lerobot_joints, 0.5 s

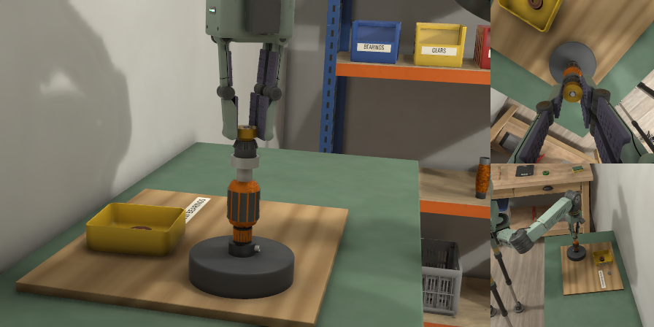R joints 64 115 -73 103 -61 100 100, 669 -46 1018, 0 1 -100, -81 -58 0, 23. Torso joints 607. Camera 502 691 1160, 21 -95 -24, -97 -23 3
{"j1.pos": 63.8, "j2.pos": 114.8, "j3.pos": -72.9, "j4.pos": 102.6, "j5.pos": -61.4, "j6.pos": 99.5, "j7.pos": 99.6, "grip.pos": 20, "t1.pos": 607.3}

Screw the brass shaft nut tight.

{"j1.pos": 63.8, "j2.pos": 115.0, "j3.pos": -73.0, "j4.pos": 102.6, "j5.pos": -61.5, "j6.pos": 99.5, "j7.pos": 135.7, "grip.pos": 10, "t1.pos": 607.0}
